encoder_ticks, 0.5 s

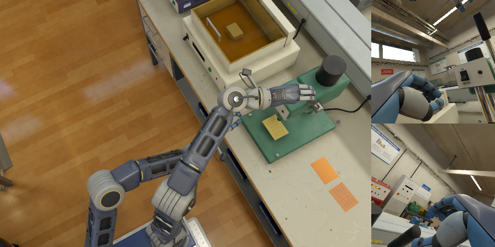R joints 79 8 18 67 -70 55 82, 309 -680 514, -9 -73 -68, -48 -56 67, 55, tips 12 6 104, 18 73 105, 4 73 105, -10 74 102. L joints -39 38 50 89 14 -35 -5, 406 -558 267, -6 -90 -44, -62 38 -69, 5, tips 14 -35 101, 18 -49 103, 4 -55 104, -10 -55 102. Torso joints 434. Camera 29 -202 1413, 37 -14 -92, -47 -88 -5
2950,2135,2253,2811,1250,2669,2979,55,12,6,104,18,73,105,4,73,105,-10,74,102,1603,2479,2615,3063,2205,1647,1990,5,14,-35,101,18,-49,103,4,-55,104,-10,-55,102,434

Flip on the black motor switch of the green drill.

2950,2135,2253,2811,1250,2669,2979,54,12,6,104,18,73,105,3,73,105,-10,74,102,1515,2600,2607,2883,2119,1717,1968,10,13,-27,104,18,-51,106,4,-50,105,-10,-52,102,434
